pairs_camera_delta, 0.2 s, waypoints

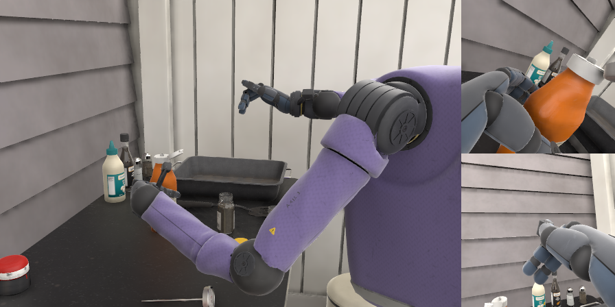R 33 -113 1097, -86 49 -15, -50 -73 47, 0, tips 44 84 67, 26 41 107, 7 41 107. L -179 95 1117, 42 14 89, 89 14 -44, 80, tips 17 8 105, 26 -88 106, 7 -88 106. Camera 488, 1 -97 -26

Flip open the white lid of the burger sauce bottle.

R: position x=+0 y=+0 z=+0 thumb thumb_x=+0 thumb_y=+0 thumb_z=+0 index index_x=+0 index_y=+0 index_z=+0 middle middle_x=+0 middle_y=+0 middle_z=+0 | L: position x=-12 y=-7 z=-26 grip=+1 thumb thumb_x=+0 thumb_y=+0 thumb_z=+0 index index_x=+0 index_y=-1 index_z=+1 middle middle_x=+0 middle_y=+0 middle_z=-1
